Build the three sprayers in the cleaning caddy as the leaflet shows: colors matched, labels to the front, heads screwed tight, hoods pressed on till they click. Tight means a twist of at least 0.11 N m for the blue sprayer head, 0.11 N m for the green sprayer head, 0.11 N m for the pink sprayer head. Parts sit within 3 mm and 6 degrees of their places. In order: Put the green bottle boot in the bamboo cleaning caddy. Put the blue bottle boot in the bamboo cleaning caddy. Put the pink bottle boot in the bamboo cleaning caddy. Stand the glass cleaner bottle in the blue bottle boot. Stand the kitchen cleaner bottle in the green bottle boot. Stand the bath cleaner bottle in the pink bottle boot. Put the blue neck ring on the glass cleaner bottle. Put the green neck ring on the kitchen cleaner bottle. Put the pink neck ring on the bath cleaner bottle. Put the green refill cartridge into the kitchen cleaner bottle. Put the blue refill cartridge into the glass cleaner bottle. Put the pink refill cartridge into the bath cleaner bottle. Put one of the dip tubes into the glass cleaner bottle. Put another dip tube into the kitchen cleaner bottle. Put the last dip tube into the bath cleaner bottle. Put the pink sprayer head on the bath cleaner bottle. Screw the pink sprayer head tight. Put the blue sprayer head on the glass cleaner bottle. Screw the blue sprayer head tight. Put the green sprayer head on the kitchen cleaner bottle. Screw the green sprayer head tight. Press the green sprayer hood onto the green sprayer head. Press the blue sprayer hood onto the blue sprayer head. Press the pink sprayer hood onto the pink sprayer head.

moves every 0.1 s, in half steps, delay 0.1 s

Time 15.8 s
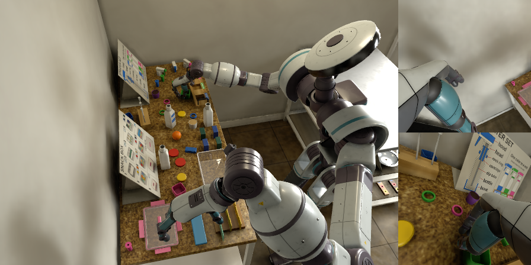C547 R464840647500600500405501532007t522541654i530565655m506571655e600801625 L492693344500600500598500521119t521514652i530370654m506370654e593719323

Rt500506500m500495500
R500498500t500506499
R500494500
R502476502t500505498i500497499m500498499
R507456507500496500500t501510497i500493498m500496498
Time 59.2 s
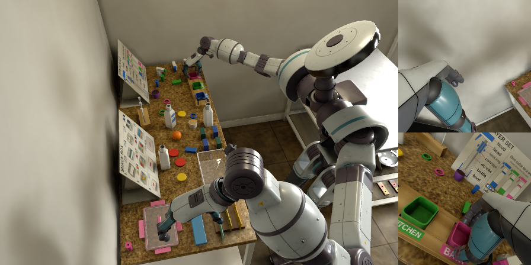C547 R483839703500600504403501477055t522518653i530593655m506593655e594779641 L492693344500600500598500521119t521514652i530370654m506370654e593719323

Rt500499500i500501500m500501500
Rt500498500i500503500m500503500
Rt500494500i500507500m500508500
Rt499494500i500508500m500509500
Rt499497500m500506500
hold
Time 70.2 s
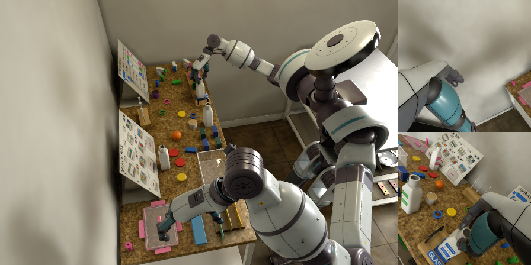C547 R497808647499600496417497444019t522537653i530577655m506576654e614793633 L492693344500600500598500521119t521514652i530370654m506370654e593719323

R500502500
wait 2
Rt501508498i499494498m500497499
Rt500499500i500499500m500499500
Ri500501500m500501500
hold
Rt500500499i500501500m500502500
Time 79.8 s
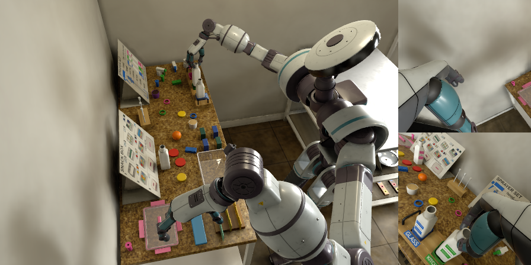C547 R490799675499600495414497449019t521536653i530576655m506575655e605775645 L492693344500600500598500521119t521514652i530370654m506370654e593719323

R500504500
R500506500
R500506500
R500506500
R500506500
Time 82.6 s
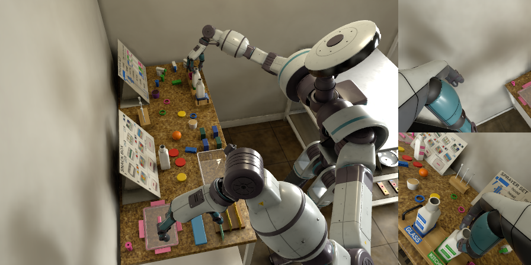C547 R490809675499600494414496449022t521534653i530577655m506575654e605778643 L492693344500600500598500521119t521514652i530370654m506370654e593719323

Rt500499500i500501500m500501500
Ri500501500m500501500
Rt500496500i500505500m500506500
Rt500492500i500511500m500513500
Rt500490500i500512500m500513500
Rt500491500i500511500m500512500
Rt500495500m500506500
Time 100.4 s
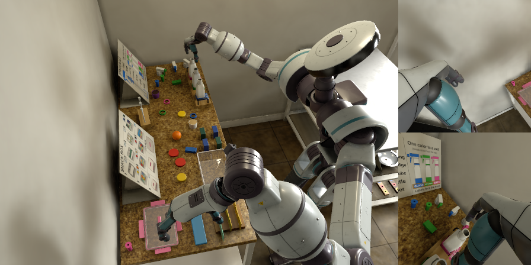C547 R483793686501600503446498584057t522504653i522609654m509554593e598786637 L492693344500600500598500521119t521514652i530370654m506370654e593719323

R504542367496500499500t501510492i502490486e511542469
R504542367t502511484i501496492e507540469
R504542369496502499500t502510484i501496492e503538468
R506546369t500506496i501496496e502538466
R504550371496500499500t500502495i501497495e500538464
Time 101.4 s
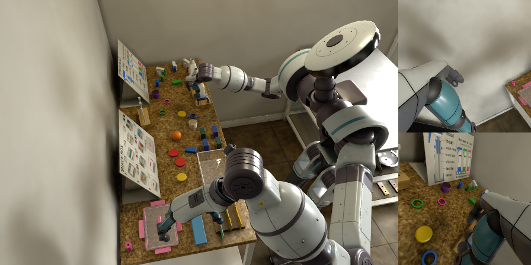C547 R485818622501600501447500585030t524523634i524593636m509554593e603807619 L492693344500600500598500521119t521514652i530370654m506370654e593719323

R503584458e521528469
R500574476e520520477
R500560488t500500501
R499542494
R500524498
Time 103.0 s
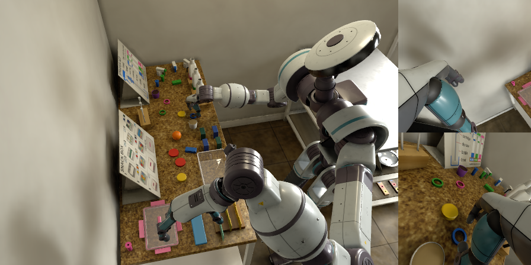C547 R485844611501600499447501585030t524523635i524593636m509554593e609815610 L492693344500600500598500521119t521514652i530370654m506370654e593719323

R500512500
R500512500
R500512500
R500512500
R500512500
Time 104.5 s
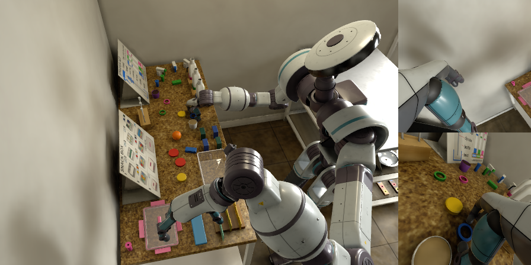C547 R485852611501600499447501585030t524523635i524593636m509554593e611817608 L492693344500600500598500521119t521514652i530370654m506370654e593719323

R500504500
R500506500
R500500500i500501500
hold
hold
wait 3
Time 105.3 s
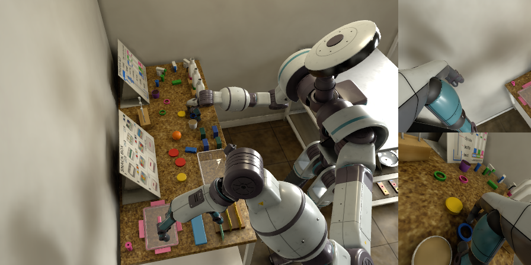C547 R485852611501600499447501585030t524523635i524593636m509554593e611817608 L492693344500600500598500521119t521514652i530370654m506370654e593719323

Rt500500499i500500499
Rt500503499i500496500
Rt500505499i500495500
Ri500495500
Ri501495500
Rt500503500i501495500
Rt500503500i500495500
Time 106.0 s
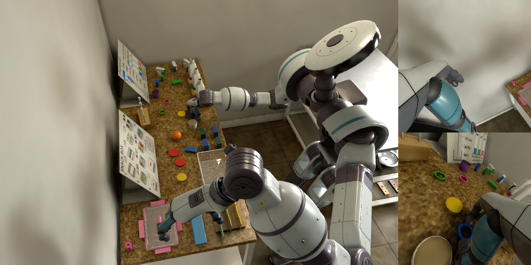C547 R485852611501600499447501585022t524528633i525587635m509554593e611817608 L492693344500600500598500521119t521514652i530370654m506370654e593719323

Rt500500499i500499499
R500498500t500501499i500497498m500500498
R500486500t501504498i501496497m500499496
R500464500
R502438502t501505499i501495499m500500496
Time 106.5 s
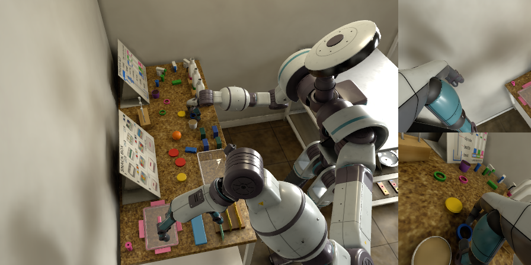C547 R485851611501600499447501585020t524529633i526584634m509554591e611817608 L492693344500600500598500521119t521514652i530370654m506370654e593719323

R501412506m500500496
R504396515500498500500m500500496e476474532
R508386526t500505498m500500496e475466540
R513384543500496498500m500500496
R515388557500494498500
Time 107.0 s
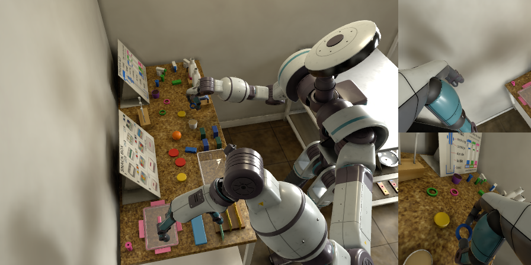C547 R486828614500600500447500584019t524530634i526585635m509554585e607812614 L492693344500600500598500521119t521514652i530370654m506370654e593719323

R520404572500492498500m500500496
R526424588498492498500
R527444592498492500500
R526458588500492500500m500502499e529474529
R523474577502494500500
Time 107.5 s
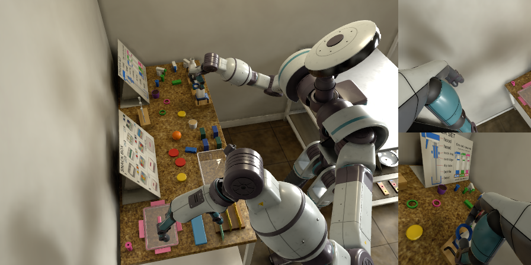C547 R492805633501600499441502581019t524530634i526585635m509554580e608803623 L492693344500600501598500521119t521514652i530370654m506370654e593719323

R517486566502494500500
R512500549500496500500
R509514532
R506518515
R501510506502498500500
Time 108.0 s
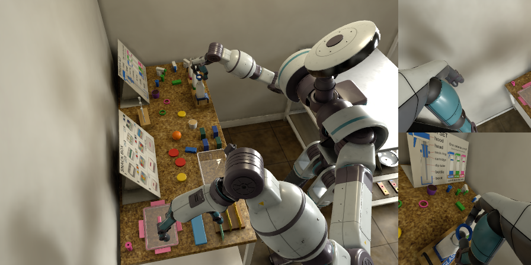C547 R497803648501600499437502578020t524530634i526585635m509556579e614801626 L492693344500600500598500521119t521514652i530370654m506370654e593719323

hold
hold
hold
R503502496501500504500
R505506495504500513500
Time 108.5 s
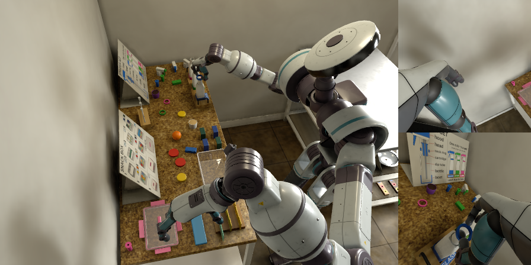C547 R497804649501600500437501577020t524530634i526585635m509556579e615801626 L492693344500600500598500521119t521514652i530370654m506370654e593719323

R507510493505500517500
R507510495504500513500
R502508498
R500508502
R498508502
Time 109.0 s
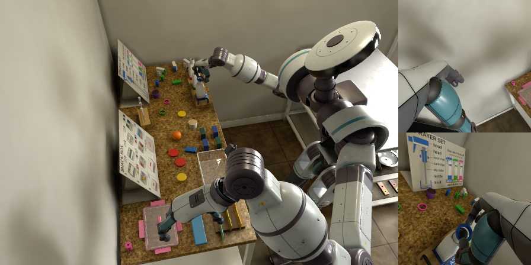C547 R498806648492600503437493577020t524530634i526585635m509556579e621806621 L492692344500600500598500521119t521514652i530370654m506370654e593719323

R498506502
R497504504
R497504504497500495500
R497504504491500490500
R495506503488500490500
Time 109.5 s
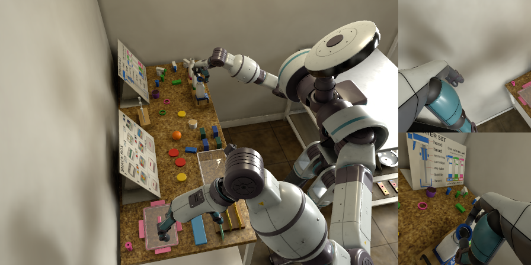C547 R497808648494600501437495577020t524530634i526585635m509556579e620806621 L492693344500600500598500521119t521514652i530370654m506370654e593719323

R497506504486500487500
R500506502484500485500
R500504502484500485500
R500508502489500492500
R500510500
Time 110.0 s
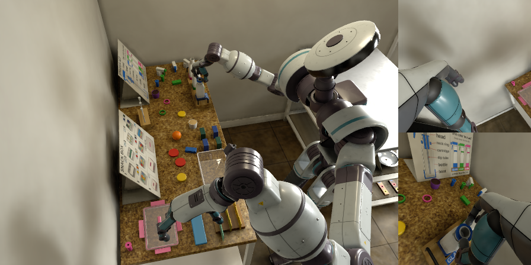C547 R497809648505599488437512577020t524530634i526585635m509556579e614803624 L492693344500600500598500521119t521514652i530370654m506370654e593719323

R500514498e506498501
R500512498500500500500e506496501
R500512500e504500499
R500512500
R500512500
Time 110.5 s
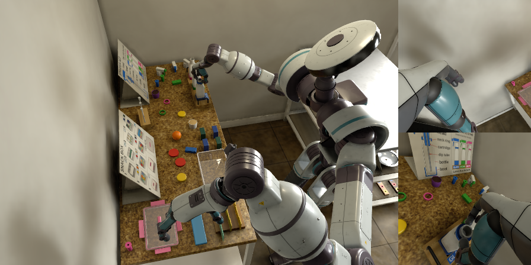C547 R497813648505599487437513577020t524530634i526585635m509556579e614802624 L492693344500600500598500521119t521514652i530370654m506370654e593719323

R500508500
R500506500
hold
R500500500
hold
hold
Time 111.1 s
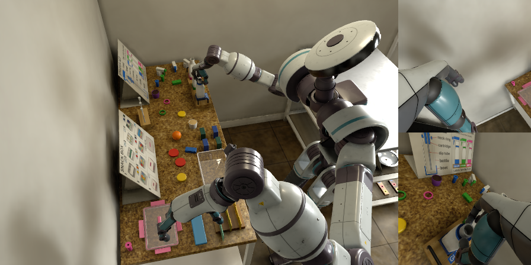C547 R497814648505599487437513577020t524530634i526585635m509556579e615803624 L492693344500600500598500521119t521514652i530370654m506370654e593719323

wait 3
Rt500504498i500496499
Rt500501500i500498500
Rt500499500i500501500
hold
Rt500499500i500501500
Rt500498500i500501500
Rt500497500i500503500
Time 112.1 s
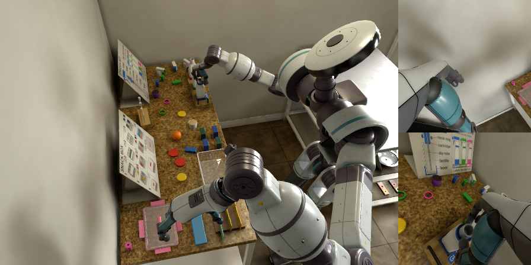C547 R497814648505599487437513577021t524529634i526586635m509556579e615803624 L492693344500600500598500521119t521514652i530370654m506370654e593719323

Rt500494501i499507500m500499503
Ri499506501m500499508
Rt500497500m500498509
R500496500m500499509
R498474500m500500506
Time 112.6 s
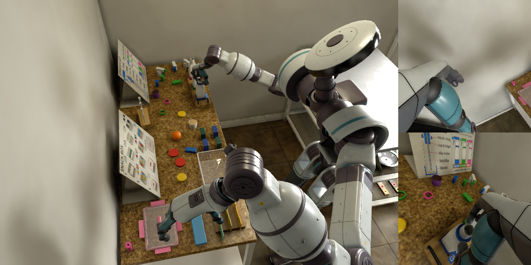C547 R497814648505599487437513577030t524523634i525593636m509554587e615803624 L492693344500600500598500521119t521514652i530370654m506370654e593719323

R490448496
R457462480502498500500m500501502
R420502460504498501500m500500501
R395536450506498501500
R389552447508498501500
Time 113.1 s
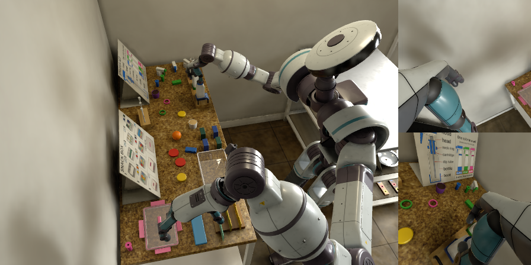C547 R486809643505599488436512576030t524523634i525593636m509554593e606800626 L492692344500600500598500521119t521514652i530370654m506370654e593719323

R389560447508498503500
R393564447507498505500
R395566448507498505500e426508469
R397566448507498505500
R404564453505498505500
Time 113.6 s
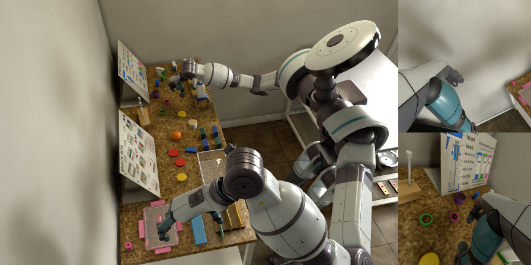C547 R458825630504600495435506576030t524523634i525593636m509554593e585801622 L492692344500600500598500521119t521514652i530370654m506370654e593719323

R414560457505498505500
R427552465505498505500
R440544470
R459538479502498502500
R472530485502498502500
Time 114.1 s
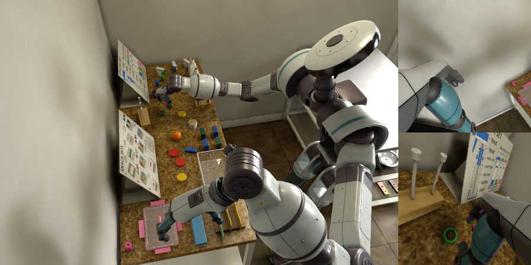C547 R438838621503600498434503575030t524523634i525593636m509554593e569803611 L492693344500600500598500521119t521514652i530370654m506370654e593719323

R485520491
hold
hold
hold
R500518498502500502500
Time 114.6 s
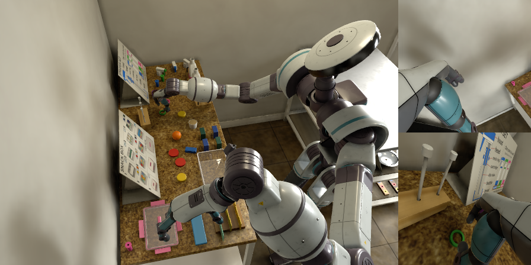C547 R435842620502600499433502574030t524523634i525593636m509554593e566804609 L492693344500600500598500521119t521514652i530370654m506370654e593719323

R500536498
R500546498
R500540500
R500532500500500502500
R502524500
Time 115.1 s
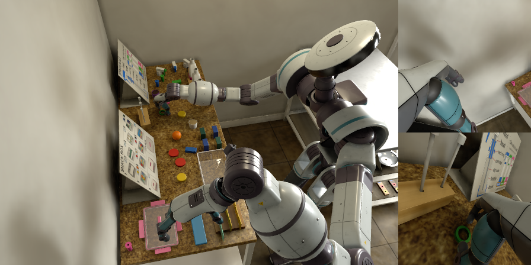C547 R435850620501600500433501574030t524523634i525593636m509554593e567806607 L492693344500600500598500521119t521514652i530370654m506370654e593719323

hold
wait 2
Rt500502499i500499499
Rt500505499i500496499
Ri500496499
Ri501495500
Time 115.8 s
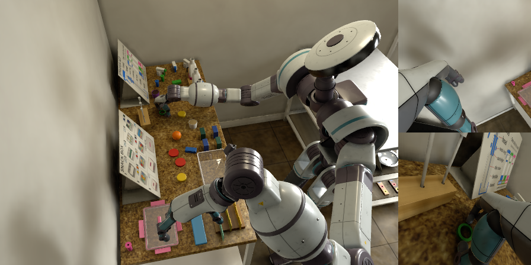C547 R436852620500600500433501574028t524525633i525591635m509554593e568807606 L492693344500600500598500521119t521514652i530370654m506370654e593719323

Rt500504500i501495500
Ri501495500
Rt500501500i500498500
Ri500499499
R500502500t500502499i500497498m500500497
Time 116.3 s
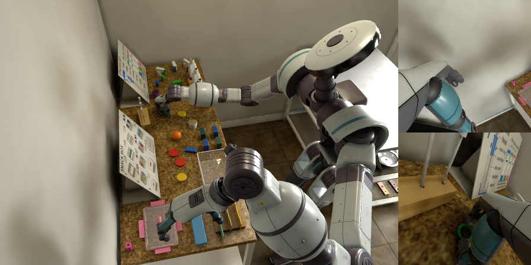C547 R436852620500600500433501574021t524529633i525586636m509554593e568807606 L492693344500600500598500521119t521514652i530370654m506370654e593719323

Rt501504499i501495498m500499496
hold
R500498500t501505499i501494499m500500496
R500494500t500505499m500500496
R507478507t500504499m500500496e505490517
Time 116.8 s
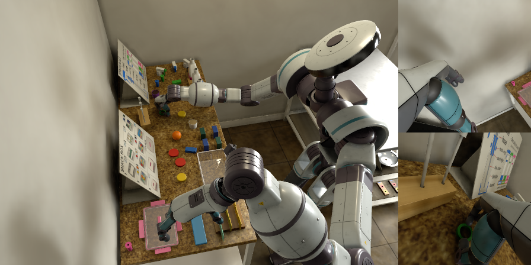C547 R436852620500600500433501574019t525530633i526585635m509554587e568807606 L492693344500600500598500521119t521514652i530370654m506370654e593719323

R517462519t500503499i501496499m500500496
R537440543
R557430560500498500500t500505498i501495498m500501497
R570422575t500506498i500494498m500501497
R576422578498498498500
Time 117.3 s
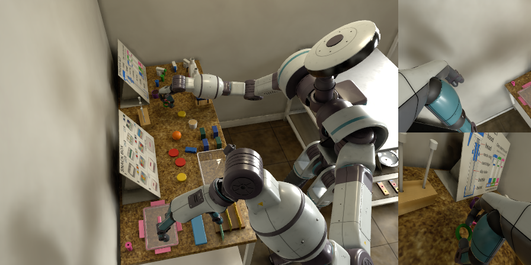C547 R444839629500600500433500574019t525530634i526585635m509554582e575804614 L492693344500600501598500521119t521514652i530370654m506370654e593719323

R577420582498498498500m500501498
R577420582
R579420584500498498500
R579422582
R579424584498498498500
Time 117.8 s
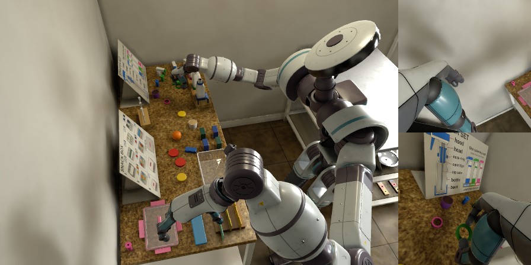C547 R465818650500600500431500573020t524530634i525584635m509556579e592796629 L492693344500600501598500521119t521514652i530370654m506370654e593719323

R579430584498498498500
R575438582
R569450573500498498500
R558470563e543490511
R550488553
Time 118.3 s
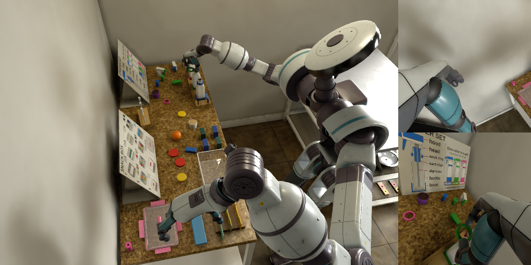C547 R484802670500600499430500571020t524530634i525584635m509556579e606791634 L492693344500600501598500521119t521514652i530370654m506370654e593719323

R534510536
R519520521
R507518507
R502506502
hold
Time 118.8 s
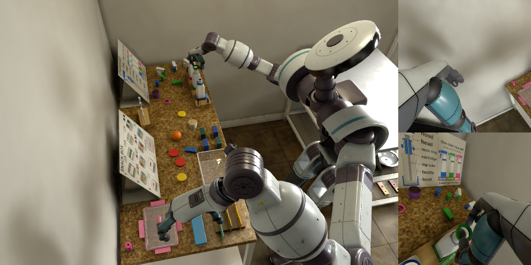C547 R491805676500600499430501571020t524530634i525584635m509556579e612791634 L492693344500600500598500521119t521514652i530370654m506370654e593719323

hold
R500500500502500502500
R500504498510500510500
R502510498519500517500
R505512497516498515500
R502508498
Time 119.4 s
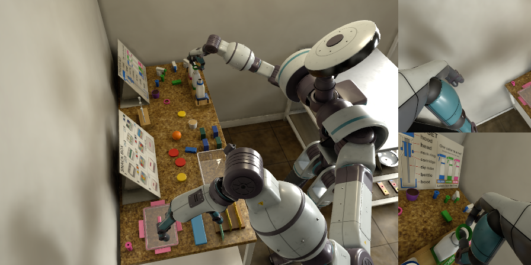C547 R491805676495600506430492571020t524530634i525584635m509556579e616795631 L492693344500600500598500521119t521514652i530370654m506370654e593719323

R500506500
R498508502
R498506502
R495504503
R495504503495502495500
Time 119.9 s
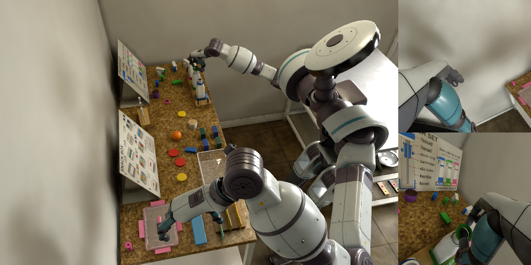C547 R491807677492599509430487570020t524530634i525584635m509556579e618797630 L492693344500600500598500521119t521514652i530370654m506370654e593719323

R497506504491502490500
R497504504490500488500
R498506502488500488500
R500506502484500485500
R500506502484500485500
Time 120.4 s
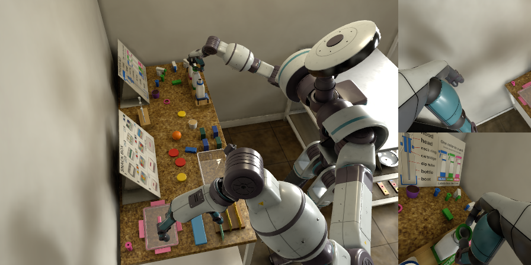C547 R490809677499600502430498571020t524530634i525584635m509556579e614794632 L492693344500600500598500521119t521514652i530370654m506370654e593719323

R500508502490500490500
R500510500
R500512498
R500512500
R500512500
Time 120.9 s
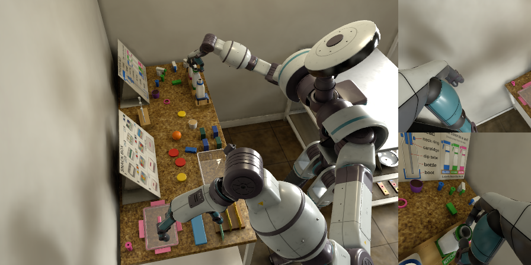C547 R490811677506600494430508571019t524530634i525584635m509556579e610791634 L492693344500600500598500521119t521514652i530370654m506370654e593719323

R500512500
R500512500
R500510500
R500506500
hold
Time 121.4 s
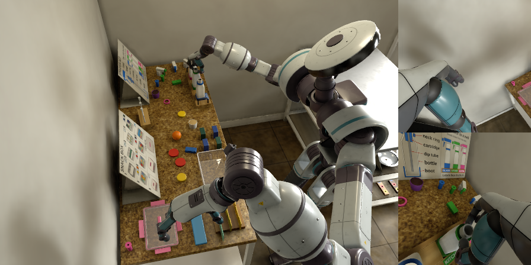C547 R490814677506600494430508571019t524530634i525584635m509556579e611792634 L492693344500600500598500521119t521514652i530370654m506370654e593719323

hold
Rt500503499i501497500
Rt500500501i500499500
Rt500499500i500501500
hold
Rt500498500i500502500
Rt500498500
Rt500494500i499506500m500500501
Rt500494501i499507501m500499506
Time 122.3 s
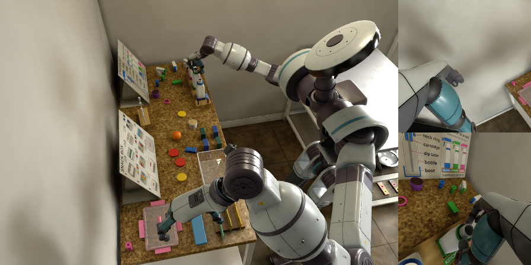C547 R490814677506600494430508571023t524528634i525587635m509556579e611792633 L492693344500600500598500521119t521514652i530370654m506370654e593719323

Rt500496500m500498509
Rt500499500m500499509
R500486500m500500507
R498460500e493480515
R480456488500506500500m500500503
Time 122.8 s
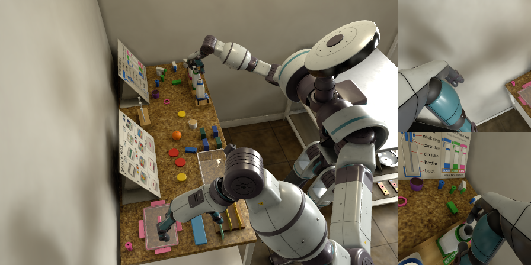C547 R490812677506600494430508571030t524523634i524593636m509554591e611792634 L492693344500600500598500521119t521514652i530370654m506370654e593719323

R447482467502518500500
R422520448502526500500m500500501
R409546440504530501500
R407560440504530503500
R409564440504530503500
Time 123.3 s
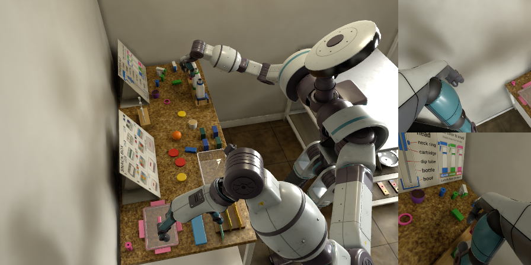C547 R474814666505600495445507583030t524523634i524593636m509554593e598790634 L492693344500600500598500521119t521514652i530370654m506370654e593719323

R414566443504528503500
R416566443506528503500
R420564446506526503500
R427558451504522503500
R438552459504520503500
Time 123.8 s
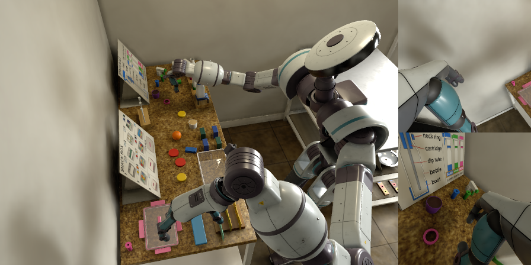C547 R452831652503600497467503594030t524523634i524593636m509554593e575795623 L492693344500600500598500521119t521514652i530370654m506370654e593719323

R451546467504516503500
R464540474502512502500e461508465
R475534482502508502500
R484522489
R495512495500502500500
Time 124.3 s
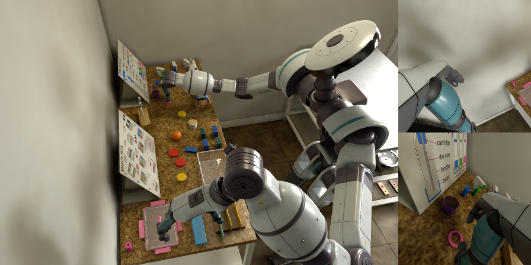C547 R441841645501600499479501598030t524523634i524593636m509554593e561798612 L492692344500600500598500521119t521514652i530370654m506370654e593719323

hold
hold
R500500500
R500510500
R500526500502500500500
R500540500
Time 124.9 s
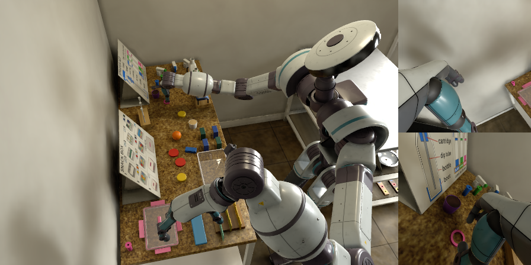C547 R441842645501600499479502598030t524523634i524593636m509554593e560799611 L492693344500600500598500521119t521514652i530370654m506370654e593719323

R500542500
R500534500
R500526500
R500516500
hold
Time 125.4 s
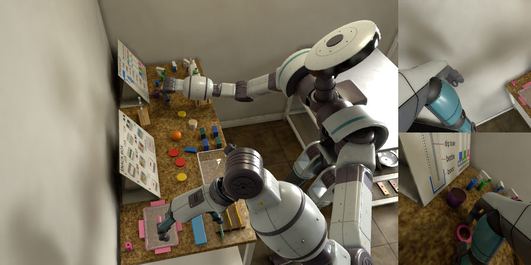C547 R441852645502600499479501598030t524523634i524593636m509554593e561801608 L492693344500600500598500521119t521514652i530370654m506370654e593719323

hold
R500502500t500502499i500498499
Rt500505499i501495499
hold
Ri501496500
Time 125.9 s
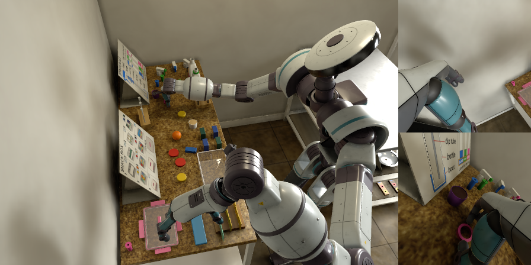C547 R441853645501600500479501598026t524526633i525590635m509554593e561801608 L492693344500600500598500521119t521514652i530370654m506370654e593719323

Rt500504500i500495500
Ri500495500
Rt500499500i500499500
R500498500t500500499i500498499m500500499
R500494502t501503499i501496498m500500496
